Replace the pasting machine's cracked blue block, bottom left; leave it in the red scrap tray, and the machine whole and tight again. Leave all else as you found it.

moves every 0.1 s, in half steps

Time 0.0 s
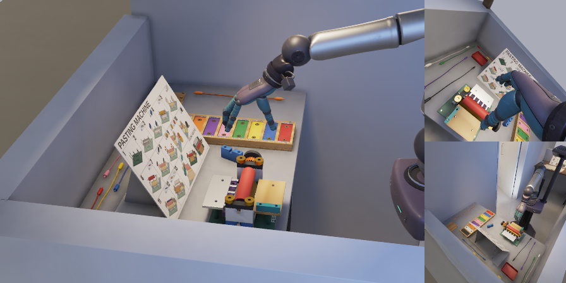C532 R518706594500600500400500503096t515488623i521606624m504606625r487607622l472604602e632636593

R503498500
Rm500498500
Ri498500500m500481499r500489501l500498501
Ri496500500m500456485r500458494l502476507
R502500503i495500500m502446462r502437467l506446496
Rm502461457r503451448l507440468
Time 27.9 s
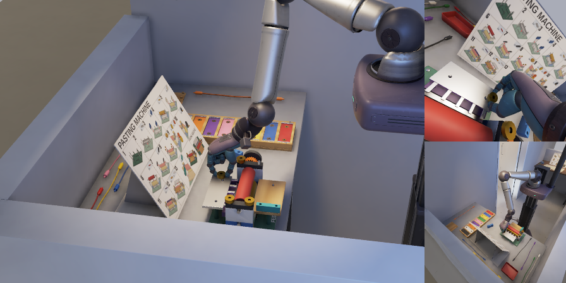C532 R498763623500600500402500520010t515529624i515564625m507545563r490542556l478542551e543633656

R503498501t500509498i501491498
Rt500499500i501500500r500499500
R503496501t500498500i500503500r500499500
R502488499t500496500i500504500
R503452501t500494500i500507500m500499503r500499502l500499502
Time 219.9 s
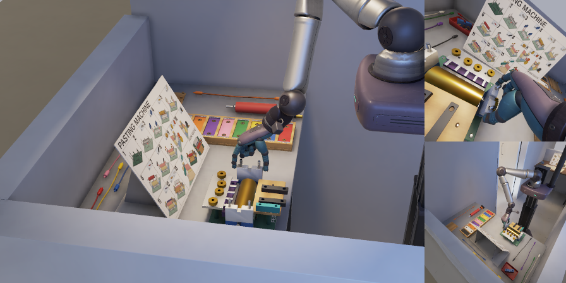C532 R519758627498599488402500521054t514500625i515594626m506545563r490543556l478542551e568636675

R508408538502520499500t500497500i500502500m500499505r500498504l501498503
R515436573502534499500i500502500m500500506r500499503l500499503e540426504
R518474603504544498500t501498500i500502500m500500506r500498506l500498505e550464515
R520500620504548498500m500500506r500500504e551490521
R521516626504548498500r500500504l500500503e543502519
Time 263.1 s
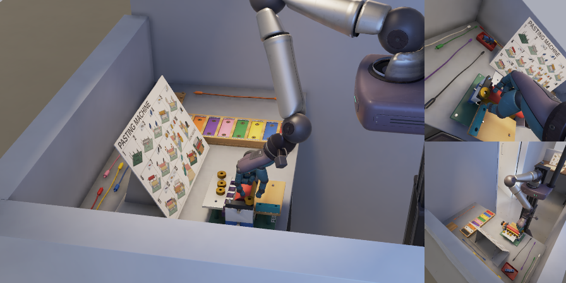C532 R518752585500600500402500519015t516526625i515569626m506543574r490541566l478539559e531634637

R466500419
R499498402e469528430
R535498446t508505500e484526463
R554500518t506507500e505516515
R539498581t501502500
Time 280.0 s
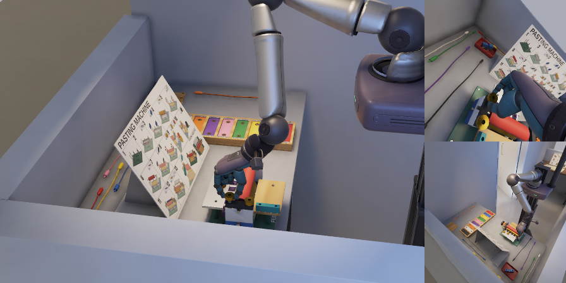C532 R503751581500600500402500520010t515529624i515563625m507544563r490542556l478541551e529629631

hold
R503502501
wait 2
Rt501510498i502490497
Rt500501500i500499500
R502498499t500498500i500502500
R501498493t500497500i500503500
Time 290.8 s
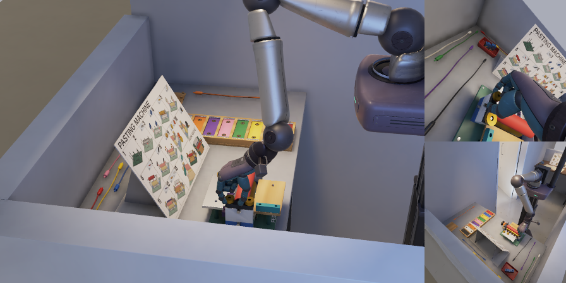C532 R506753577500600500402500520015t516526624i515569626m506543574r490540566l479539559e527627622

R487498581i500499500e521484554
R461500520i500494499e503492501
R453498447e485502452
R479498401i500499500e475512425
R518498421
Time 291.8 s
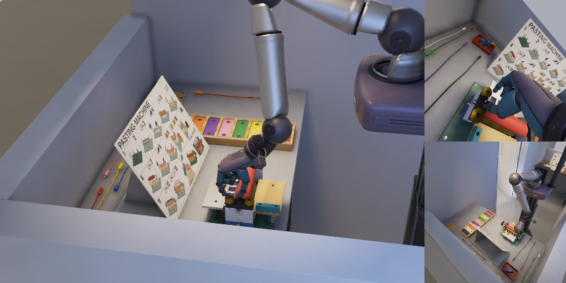C532 R505753587500600499402500521015t516526624i515569626m506543574r490540566l479539559e529625626

R457498455
R483500419
R511498438
R520498481t511505501
R519500524t506504500
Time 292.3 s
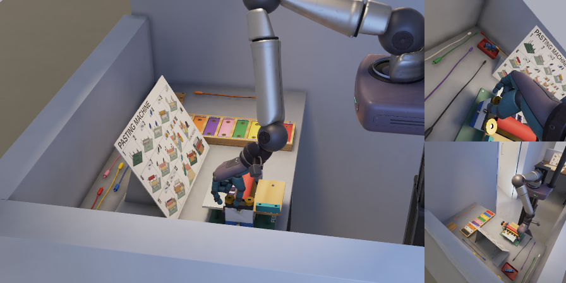C532 R503753578500600500402500520015t515526625i515568626m506543574r490540566l479539559e526626619

Rt501501500
R507498519
Rt499499500
hold
hold
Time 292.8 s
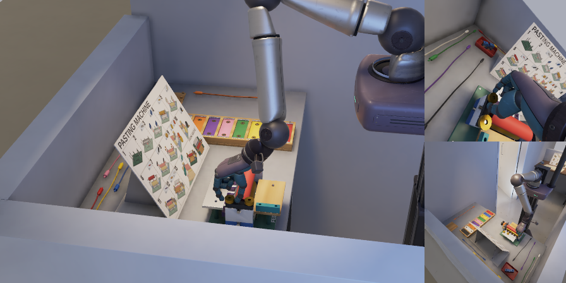C532 R503753581500600500402500521015t516525624i515568626m506543574r490540566l479539559e527625622

Rt500505500i500494500
hold
Rt499505500i500495500
Rt500506499i501492498
Rt501517495i503482494m500500497r500500497l500501498
Rt502524491i504475490l501500497
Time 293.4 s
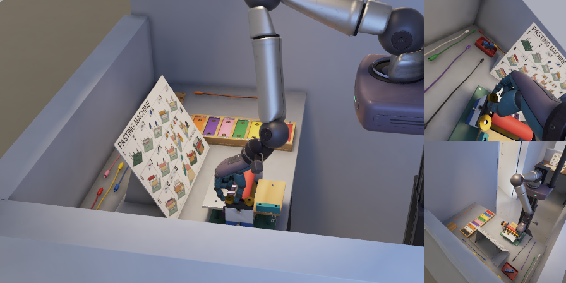C532 R503753581500600500402500521009t516529625i516564626m506544572r490540564l478539558e527625622

R503498501500512500500t501521493i503479492m500500497r500500497l501501497
R503498501500534500500t501519494i503480493m500500497r500500497l501501498e495514489
R503498501500554500500m500500497l500500498
R503498501500566500500m500500497r500500497l500500498
R504498503500570500500t504518494i503482493m500500497l500500498
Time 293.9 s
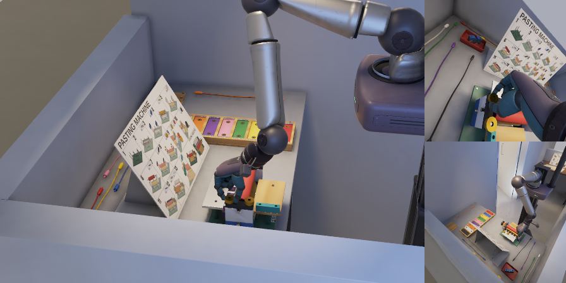C532 R503753580500600499413500549009t511529624i515563626m506544568r491540560l479540554e526628619

R504498503500572500500t506517495i503483494m500500497r499500497l500501498
R506498504500564500500m500500497l500501498e493532486
R505498502502550499500t508520494i502482494m500500497r500501498l500501498
R505498502502536499500t509521493i502481493m500501498
R505498502500528500500t510521493m500501498r500501499l500501499
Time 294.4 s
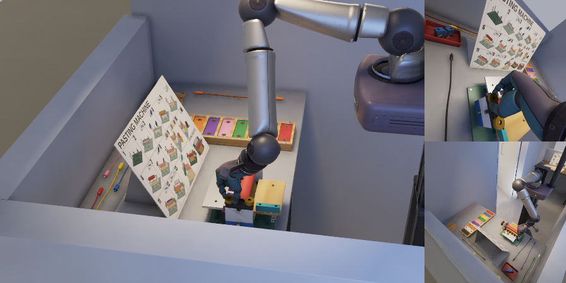C532 R503753581500600500438500578009t510529624i516563625m507544564r490541557l478541551e524633616

R503498501498492501500t510520493r499501499
hold
Rt511520493r500501499
R503498501500494500500
hold
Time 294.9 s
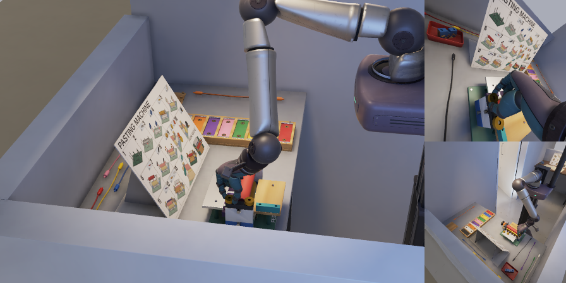C532 R503753581499600500434500575010t512529624i516563625m507545563r490542556l478542551e524632616

Rt505511497i501490497
R503496501t500501500i500499500
Rt500498500i500502500
R503494501t500496500i500504500
R502478504500498500500t501493500i500508500m500499502r500499502l500499501
R501446506500494500500t502494500m500499506r500499504l501498503
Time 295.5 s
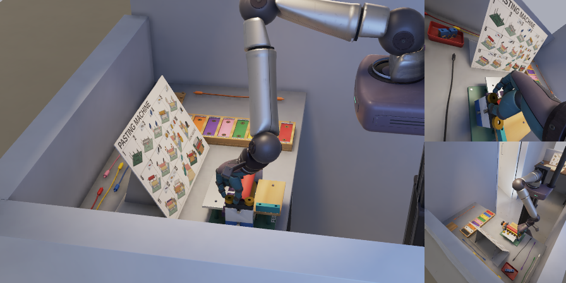C532 R503752581500600500433500574017t512524624i516569626m507544563r490542556l478542551e525631616

R499430516500486500500t503497501m500500507l501498506
R494444537500476500500m500500506r500499506l500500504
R492476555500466500500m500500505l500499502e526458556
R492506569500460500500t501500500i500499500m500500504r500499505l500500502
R491524572500458500500r500500502
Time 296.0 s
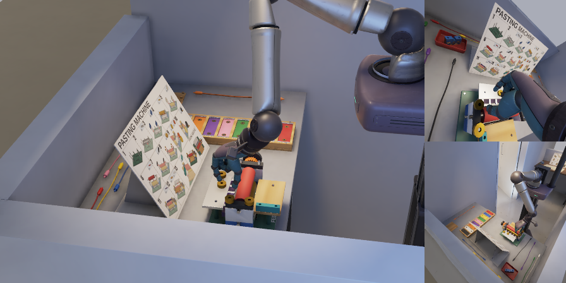C532 R502744588500600500421500561022t515521625i516573626m507544573r490540564l478540557e529621625

R491532572500458500500r500500502l500500502
R491536572500458500500
R491536572500458500500
R491538574500460500500l501500501
R491536572500460500500e530520568
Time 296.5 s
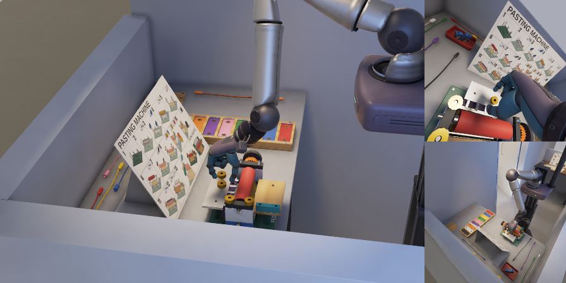C532 R499751603500600500406500534022t515521625i516572626m507544574r490540566l478540559e534622637

R493532562500466500500
R496518540501478502500
R500508518
hold
R503500501500498500500
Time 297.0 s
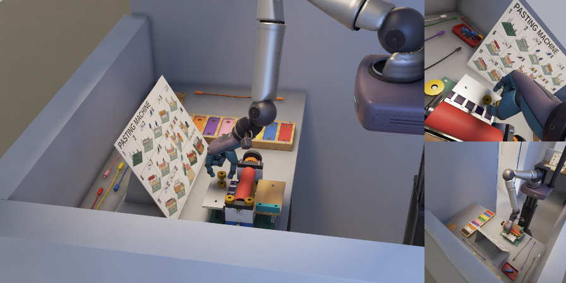C532 R498756611500600500402500520022t515521625i516572626m507544574r490540566l479540559e538624644

hold
hold
R502516499
R502532499
R503542496500502500500
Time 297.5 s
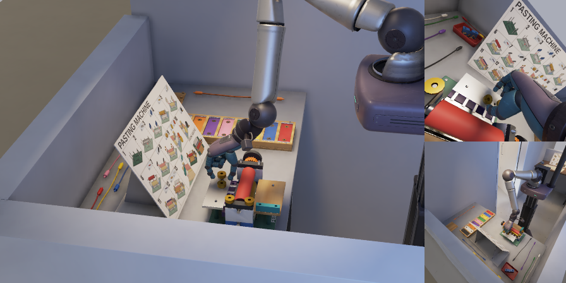C532 R498758611500600500402500519022t515521625i516572626m507544574r490540566l479540559e537627645

R502538499
R502524499
hold
hold
hold
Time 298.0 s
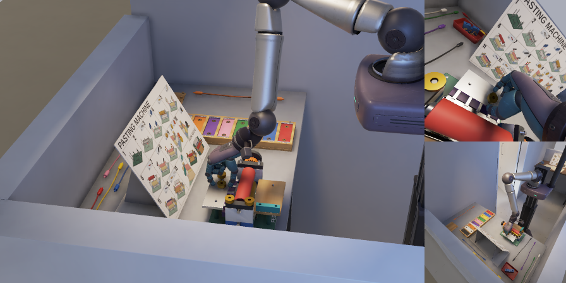C532 R498763611500600500402500520022t515521625i516572626m507544574r490540566l479540559e536632644

hold
Rt500511500i499494500
hold
Rt500506500i500493500
Rt500501499i500496499
Rt501507497i502490497m500500499r500500498l500500499
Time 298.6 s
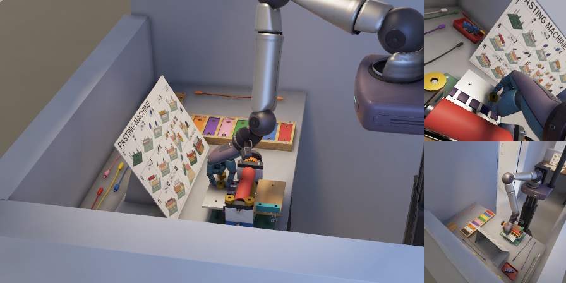C532 R498763611500600500402500520011t515529625i515566626m507544574r490540566l479540559e536632644

Rt502516495i503484495m500500497r500500497l500500497
Rt502521493i503481494r500500497
Rm500500497r500500497l501500498
R508484507m500500497r500500497l501501498
R517456520t502519494m500500497r500500497l500500498
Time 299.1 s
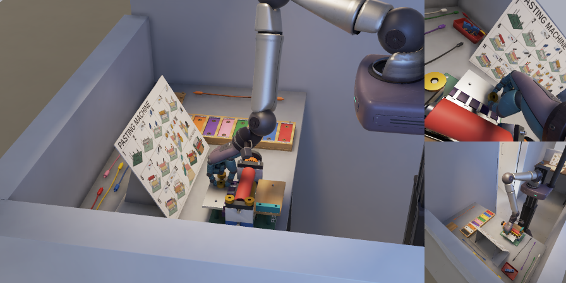C532 R498763611500600500402500520009t515531624i516565625m507544569r490540562l479540556e536631645

R534430541m500500497r500500497l500500498
R550420564e559418551
R565430579m500500497r500501497l500501498e575428565
R570452586e580450569
R559474569m500500497l500501498e564470555
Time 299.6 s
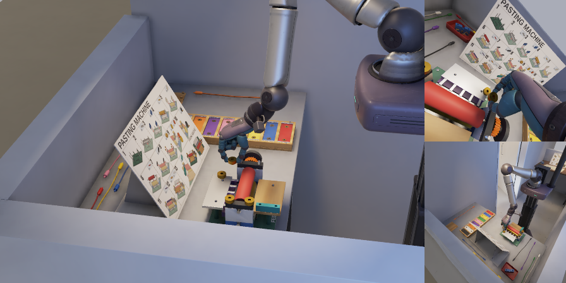C532 R508749624500600500402500520009t515531624i515565625m507544565r491541558l479541553e548617655

R537488542m500501498r499501499e540486534
hold
hold
Rr500501499
hold
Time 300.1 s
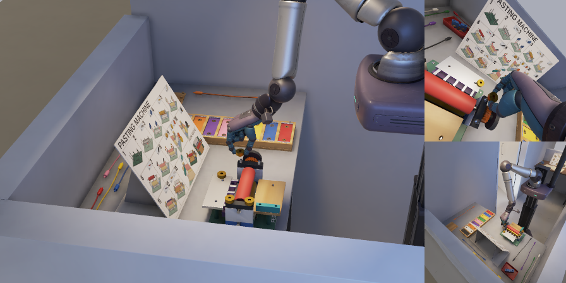C532 R513748629500600500402500520009t515531624i515565625m507545563r490542556l478541551e553615659

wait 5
R504500494
R504502491
R506508490
R504516496
R504522498
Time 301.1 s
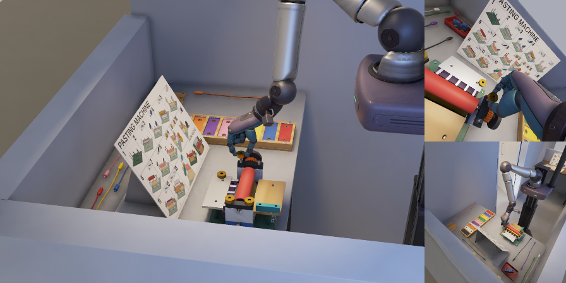C532 R513749628500600500402500520009t515531624i515565625m507545563r490542556l478541551e552617659

R503524501
R502518499
hold
hold
hold
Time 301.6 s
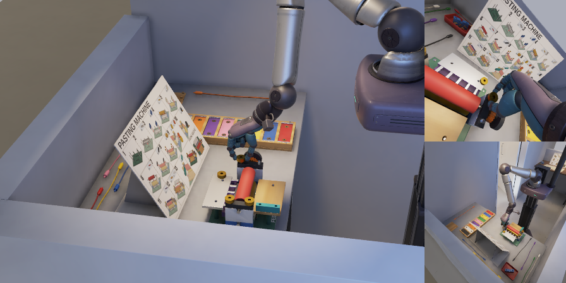C532 R513752628500600500402500520009t515530624i515565625m507545563r490542556l478541551e551620659

Rt501509497i501490497
Rt501500500i500499500
R501498497t500498500i500502500
R500498491t500498500i500503500
R495498473
R495498460
R515498481
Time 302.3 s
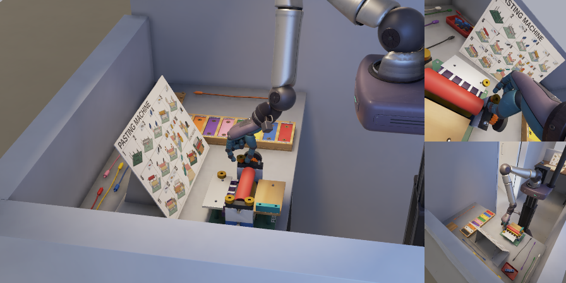C532 R512752625500600500402500520014t515527624i515568625m507545563r490542556l478541551e549621657

R538498521t500499500m500499504r500498503l500499503
R530498568m500498507r500498506e549492544
R501498587m500498507e550488542
R469500549i499493499m499500505r500500504l501498503e513492509
R450500481i500496499r500500502
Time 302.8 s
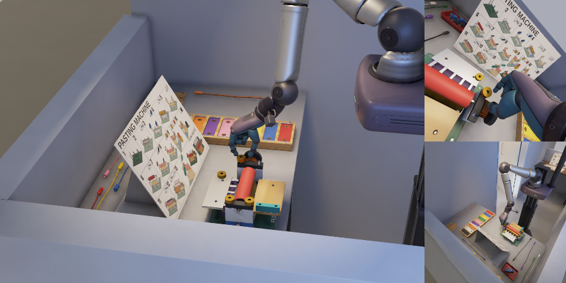C532 R514752634500600500402500520014t515526624i515569625m507543571r490540562l478540555e555619662

R464498420i500499500m500500502r500500502l501499503
R498498403t500499500m500500502r500500502
R535498446t508504500r500500502
R553498516t508507500l500500501
R540500579t502502500m500500501l500500501
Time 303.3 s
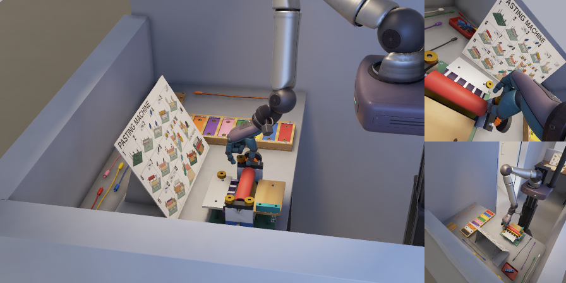C532 R514752623500600501402500520015t515525624i515568626m506543573r490540565l479539558e548620656

R506500596e557490550
R471502553t499500500
R451498482i500496499l500500501
R464498420
R498498403i500499500
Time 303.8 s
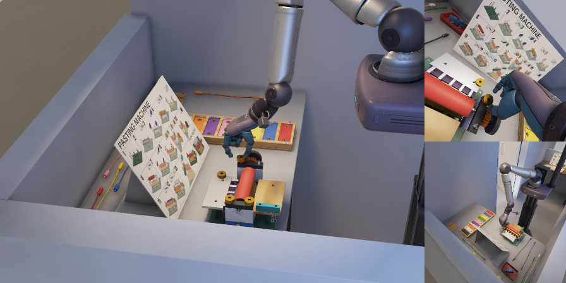C532 R510752630500600500402500520019t508521624i515568625m506543574r490540566l479539559e550619658

R535498444t508505500
R553498516t507507500i500501500
R540500579t501502500e558494558
R507500597
R472500555t499499500i499495499
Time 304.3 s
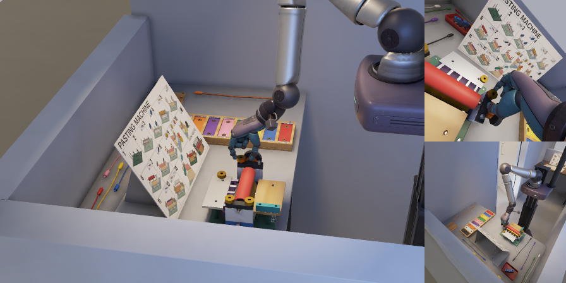C532 R515753631500600500402500520016t516526624i515572626m506543574r490540566l479539560e553620661

R451498482
R466498419
R497500401
R535500444t508505500
R553500516t506507499
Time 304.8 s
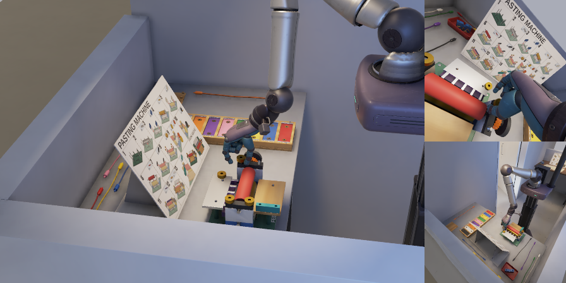C532 R511753622500600500402500519017t514524625i515568625m506543574r490540566l479539560e546620653

R540498579t501502500e558494558
R509498597
R472500555
R451500482i500496500
R464500420i500499500
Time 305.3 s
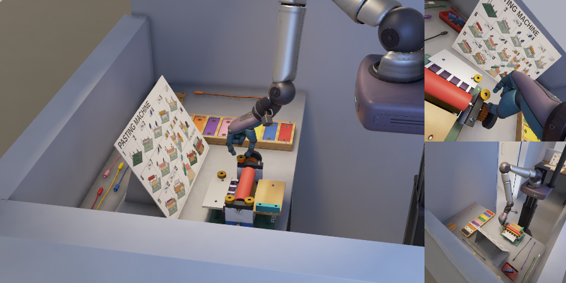C532 R512753633500600500402500520015t515526625i515568625m506543574r490540566l479539560e552619659

R497500401
R535498444t508505500
R553498516t507507499
R540498579t501502499
R507498597e559490555
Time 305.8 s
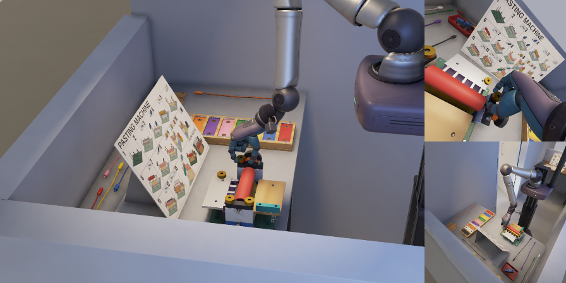C532 R515752626500600500402500519016t516526624i516573626m506543574r490540566l479539560e549620657

R472500555t499499500e520492517
R451500482i500496500e472500471
R466500419i500499500
R497500401
R535498444
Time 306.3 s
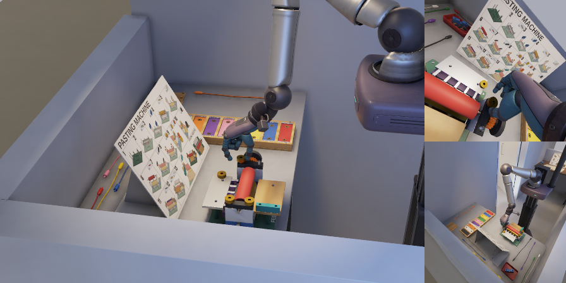C532 R510753628500600500402500520022t507519624i515568625m506543574r490540566l479539560e546619654

R553498516t507507500
R540498579t502502500
R507498597t500501500
R472500555t499500500
R452500484i500496499
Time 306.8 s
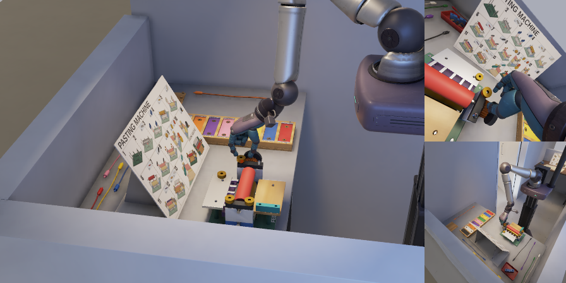C532 R514753634500600500402500520015t516526624i515569625m506543574r490540566l479539560e552618659

R467500430i500499500
R498500416e456510457
R515498432
Rt509508500
Rt502502500
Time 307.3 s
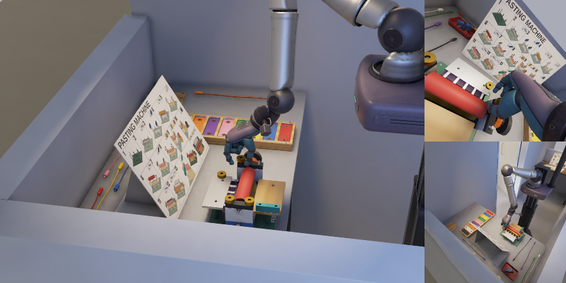C532 R511753622500600500402500520015t515525624i515568625m506543574r490540566l479539560e544619652

hold
Rt499499500
hold
R514500511
R536500531
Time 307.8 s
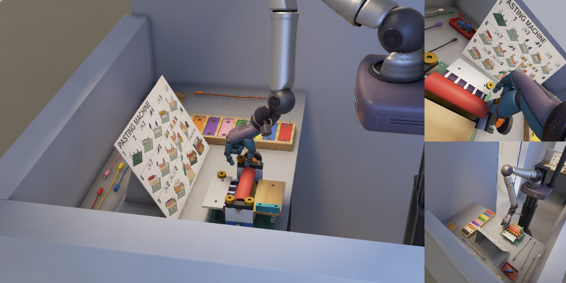C532 R512753622500600500402500520015t516525624i515568625m506543574r490540566l479539560e545620652

R540500561
R517500588
R486500574500500500500
R456500515i499493499
R455498447i500498500
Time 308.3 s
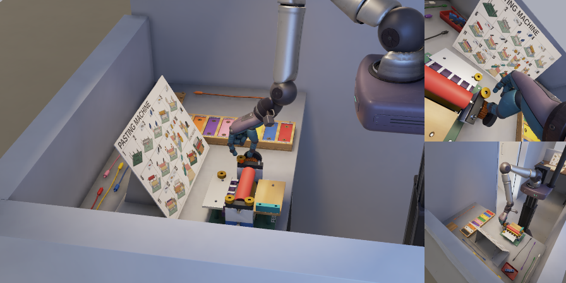C532 R513753634500600500402500520015t515525624i515568626m506543574r490540566l479539560e551618658

R479498401e442510439
R517498419
R547498478t509508500
R550500551t503504500
R525500597t500501500
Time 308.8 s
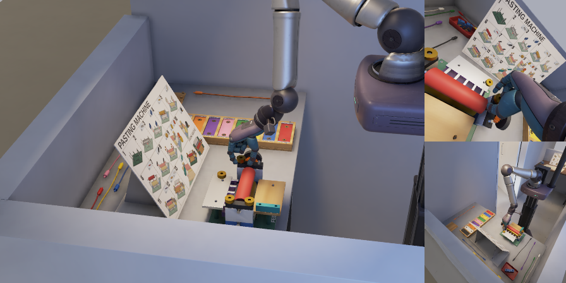C532 R515753625500600500402500519015t516526625i516569626m506543574r490540566l479539560e547619654

R486500579
R458500519i499494499
R455498447
R479498401e442508438
R517498419
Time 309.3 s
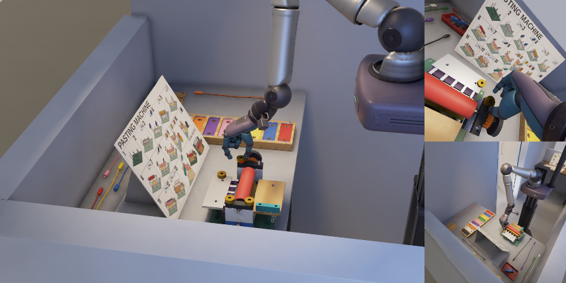C532 R510753628500600500402500519022t507519625i515568626m506543574r490540566l479539560e546618653

R547500478t510508500
R550500551
R525500597t500501500
R488498578
R458500519
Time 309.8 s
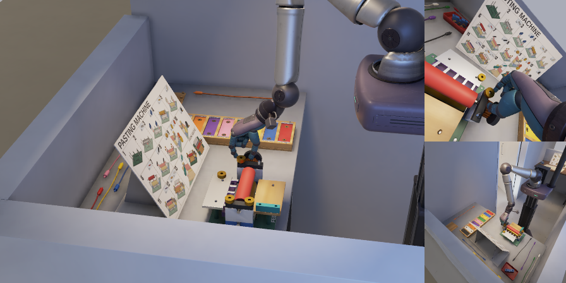C532 R515753633500600500402500519015t515526625i515569626m506543574r490540566l479539560e550618658

R453498447
R479500401e442506438
R520498420e467512465
R549498477t511508500e505510511
R550500551t504504499e542502548
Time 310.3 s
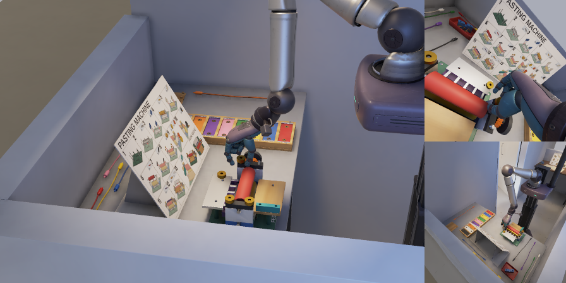C532 R513753622500600500402500519015t515525625i515568626m506543574r490540566l479539560e544619651

R522500596t501501500
R486500579
R458500519t499499500
R456498448
R479498401
